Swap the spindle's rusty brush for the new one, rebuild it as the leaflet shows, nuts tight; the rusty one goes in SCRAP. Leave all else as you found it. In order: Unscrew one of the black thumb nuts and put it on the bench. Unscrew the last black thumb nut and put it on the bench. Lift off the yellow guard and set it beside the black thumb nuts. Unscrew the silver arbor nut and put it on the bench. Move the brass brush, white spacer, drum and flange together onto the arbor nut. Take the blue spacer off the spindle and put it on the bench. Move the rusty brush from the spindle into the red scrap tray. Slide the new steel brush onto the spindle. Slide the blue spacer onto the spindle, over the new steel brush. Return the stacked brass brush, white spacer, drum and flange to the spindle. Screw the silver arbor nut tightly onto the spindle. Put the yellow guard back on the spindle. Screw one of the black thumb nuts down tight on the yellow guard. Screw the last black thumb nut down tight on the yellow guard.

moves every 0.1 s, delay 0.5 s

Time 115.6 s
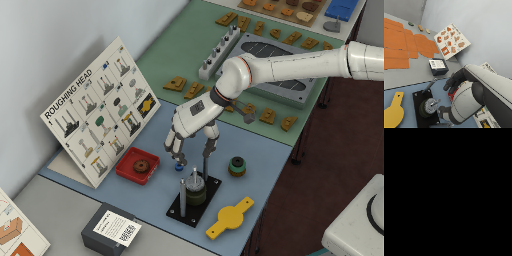C547 R503784490501600500404501472044t522533677i534598678m509600678r486557594l469556585e624686469

R493544522500489501500t501509498i499496499m500495499r500501497l500500497
R495551515500489501500t500500501i500501500m500501500r500501500l500499500
R497554511500490501500m500502501r500500501l500500501
R499554507501491501500t499495501
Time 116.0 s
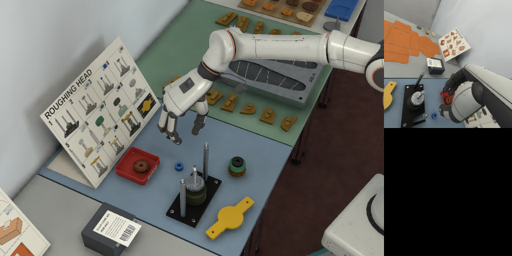C547 R496780506502600500410501455036t521537676i534594678m509595678r486557594l470556585e612692479

R500551504501492501500
R501542501500494501500
R502530501500496501500
R502515501
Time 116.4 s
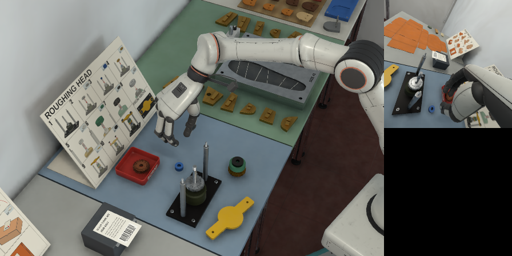C547 R492797515502600499419501441027t522543675i533591677m509592677r486557592l470556583e600703489

hold
hold
hold
hold
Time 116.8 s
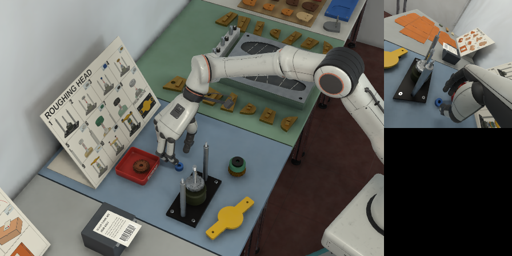C547 R492820517502600500428501431035t521538676i534594678m509595678r486557594l470556585e591712495

R501504499
R501510499
R501514500
R501514501
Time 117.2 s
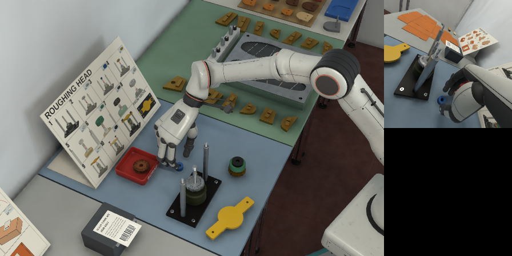C547 R492824518501600500429501430035t521538676i534594678m509595678r486557594l470556585e590714496

R501511501
R501507500t500503500i500498500m500497500
Rt500508500i500492500m500492500
Rt500512500i500489500m500488500
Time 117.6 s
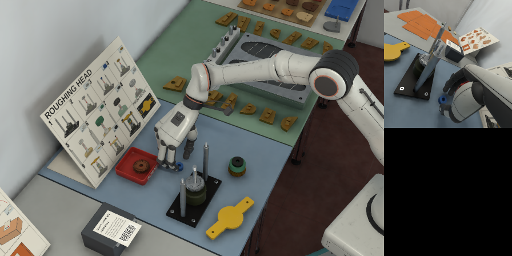C547 R492827517501600500429501430035t521538676i534594678m509595678r486557594l470556585e590715496

Rt500511500i500490500m500493500
Rt501504499i499499499m500499499r500500499l500500499
Rt501509496i499499498m500498497r500500496l501500496
Rt501513496i499497498m500495497
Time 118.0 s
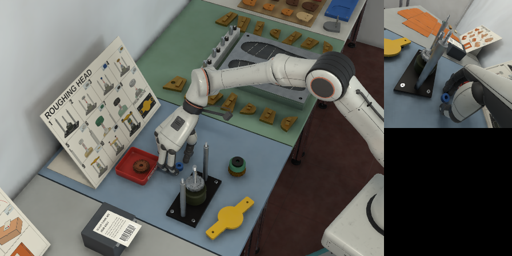C547 R492832518501600500429501430033t521539676i534593678m509593678r486557594l470556585e588717497

Rt501512497r500500496l501501496
Ri499494498m499494498r500500496l501501496
R501498500i499493498m499493498r500500496
R501493500t500511497r500501496l500501497
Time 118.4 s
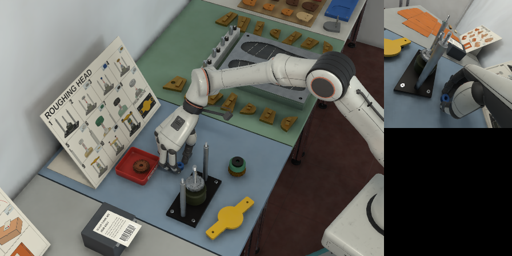C547 R492832518501600500429501430021t521545677i534586678m509587678r486557593l470556584e588717497

R501485500500501500500r500501496l500501497
R502473499500504500500
R502464498500506501500r499501496l500501497
R502456498500508501500
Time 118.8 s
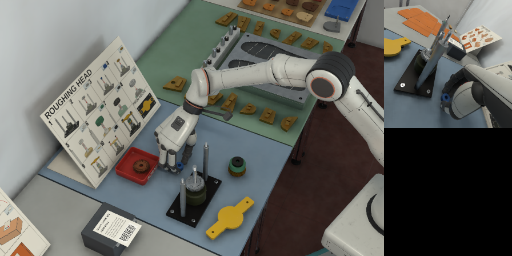C547 R492832518501600500429501430019t522547676i534587677m509587677r486557588l470557579e588717497

R503454497500509500500
R503453496500509500500r500502498l500501498
R504454493499509500500
R505455490499511500500
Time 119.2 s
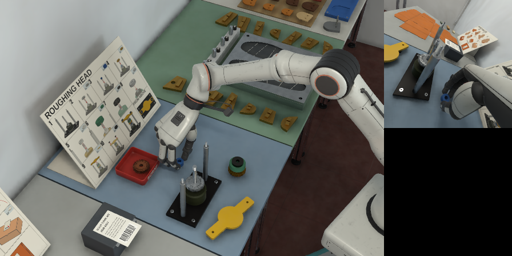C547 R492824517501600500426501433019t521546676i534586677m508586678r487558584l470558576e590714496

R507457486500512499500r499502499
R509462480500512499500
R512469474500513500500
R515481468500513500500
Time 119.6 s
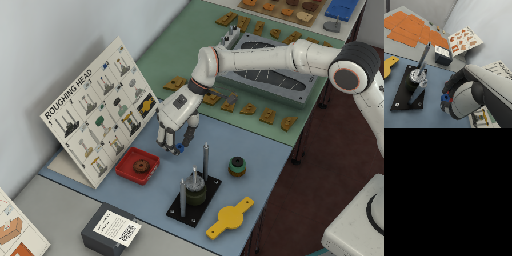C547 R492805516500600500418500443019t521546676i534586677m508586678r486559580l469559573e598704490

R516491463499512500500
R517501461499513500500
R517506463500512500500
R513509473500509500500
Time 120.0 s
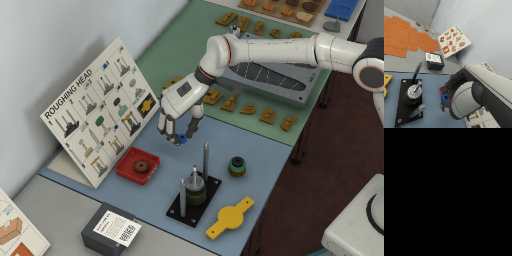C547 R495788509500600499409500459019t521546676i534586677m508586678r485561579l469560572e609694482

R507510486500506500500
R503507496
hold
hold
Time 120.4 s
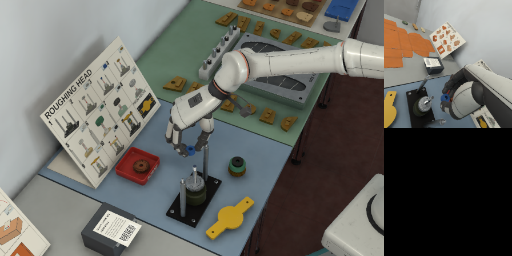C547 R502785493500600499402499479018t521546676i534586677m508586678r485561579l469560572e622687471

hold
R501502500501500499500
R501505499
R501506499501500500500
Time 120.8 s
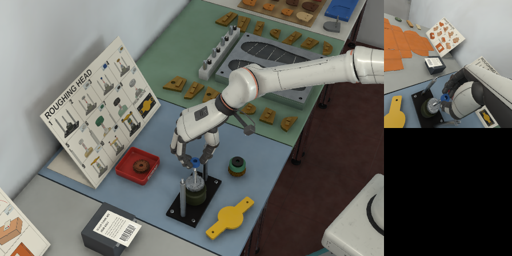C547 R504789487499600499401499486018t521546676i534586677m508586678r485561579l469560572e628685467

R501504500
R502503500
R502503500
hold
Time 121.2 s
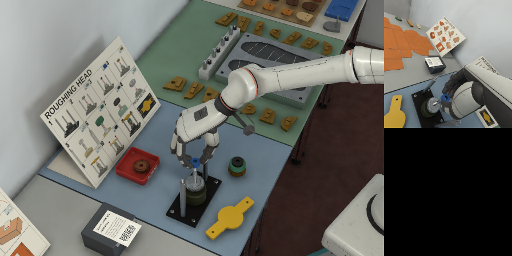C547 R504790487500600500401500486018t521546676i534586677m508586678r485561579l469560572e627685467

hold
hold
R502506501
R501514501
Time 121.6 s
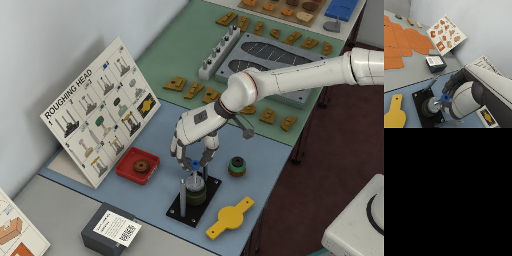C547 R504792487500600500401500486018t521546676i534586677m508586678r485561579l469560572e626685467

R501524500
R502529500
R502529500
R502524501
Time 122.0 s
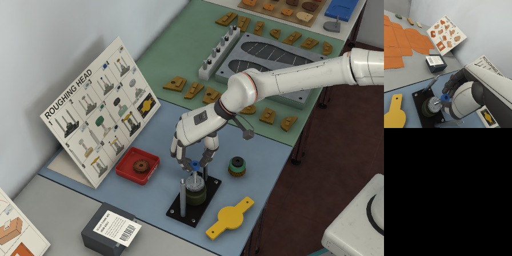C547 R504792487500600500401500486018t521546676i534586677m508586678r485561579l469560572e626685467

R502516501t499512497
R502509500t499509498i499495499m500495498
R502503500t500503499i500498499m500498499
Rt501499500i500501500m500501500
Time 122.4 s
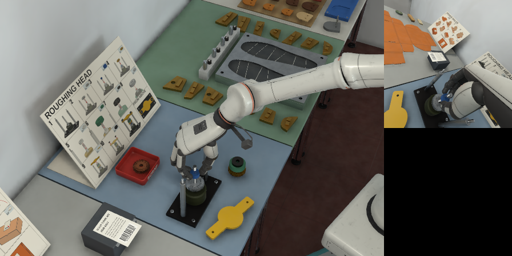C547 R504803487500600500401500486018t521547676i534586677m508586678r485561579l469560572e622687469

Rt501498500i500501500
Rt500498500i500502500m500501500
Rt500497500i500502500m500502500
Rt500495500i500506500m500507500r500499502l500499502
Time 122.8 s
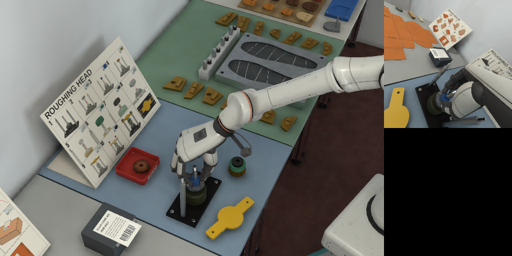C547 R505810487500600500401500486019t521547676i534587678m508587678r485561579l469560572e618688470

Rt500495500i499506500m500507499
Rt500496500i499503500m500504500r500497508l501497507
R501498500r500498505l502496506
R501493500r501496506l501498507
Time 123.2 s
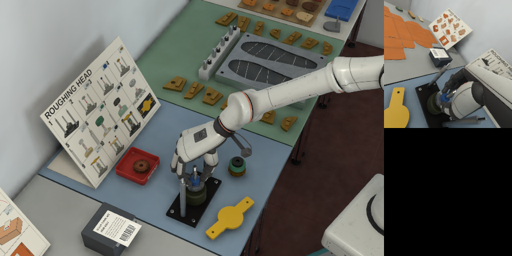C547 R505810487500600500401500486023t521544676i534589678m508589678r485561579l469560572e618688470

R501487500r501498505l501499506
R501476501i500501500r500498504l500501504
R501467501r500500503l501500503
R502462500r500501502
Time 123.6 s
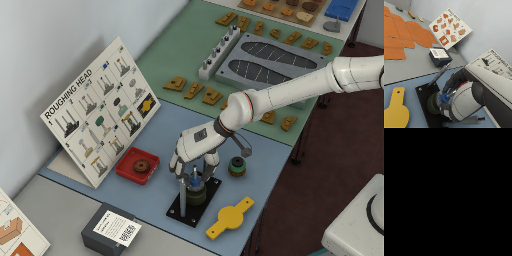C547 R505810487500600500401500486034t521539676i534594678m508595678r486558585l469557577e619688470

R502463500t500496500i500503500m501503499r500501502
R504465502500501499500t500491500i500509500m501509499
R508468506t500486500i500514500m500514500r499501501
R517473513500501500500t500488500i500512500m500512500
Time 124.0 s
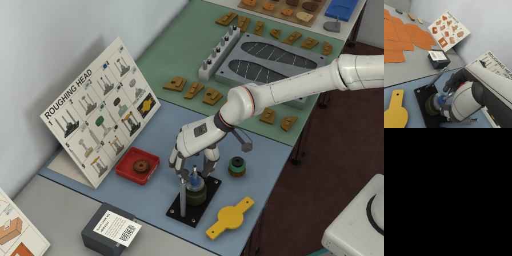C547 R504802487500600500401500486034t521539676i533594678m508595678r486556591l469556584e621687469

R527479520500502500500
R537486526m500502500
R542493530500502499500
R544499532499502499500
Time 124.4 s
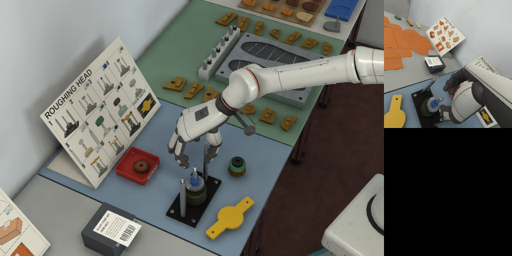C547 R505787488500600501401500487046t521533676i533601678m509601677r486556593l470555585e628685467

R543504531499502499500
R536514526500502498500
R529524521500502498500
R519536514
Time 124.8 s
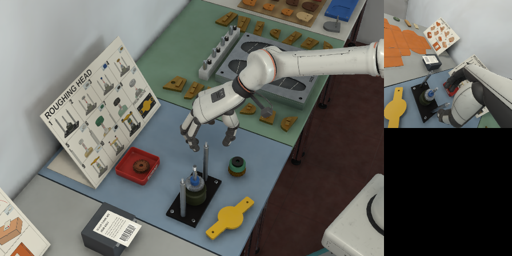C547 R515779495499600501401499489065t521523676i534610678m509610677r486557593l470556585e638683464

R513545509501501499500
R506549505501501499500
R503549501
R501540500
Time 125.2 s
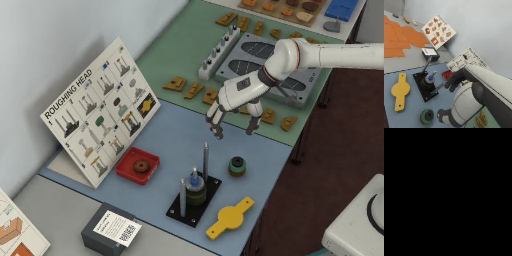C547 R534783510499600500400499493066t521523676i534610678m509610678r486557593l470556585e646682461

R501528500
R501512500
hold
hold
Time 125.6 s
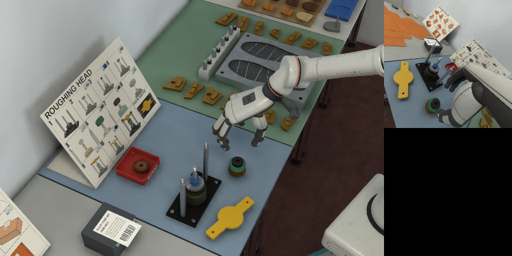C547 R538802513501600499400501494066t521523676i534610678m509610678r486557593l470556585e641683466

R501500500
hold
hold
hold
